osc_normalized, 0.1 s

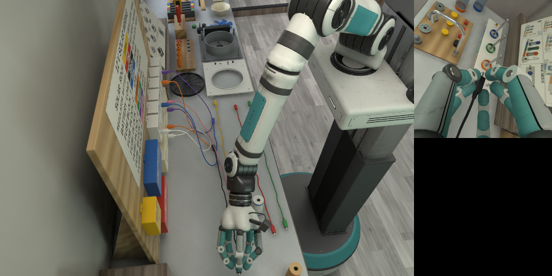R 500 511 252, 13 78 -62, 91 -34 -24, 22, tips 0 -19 147, 18 -6 147, 11 16 147, -11 17 147, -18 -7 147. Base. Camera 561 767 1059, -1 -65 -76, -100 8 -5

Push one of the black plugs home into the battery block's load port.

[0.000, 0.057, 0.043, 0.000, 0.000, 0.000, 0.90, 0.000, 0.000, 0.000, 0.000, 0.000, 0.000, 0.000, 0.000, 0.000, 0.000, 0.000, 0.000, 0.000, 0.000, 0.000, 0.000, 0.000, 0.000]
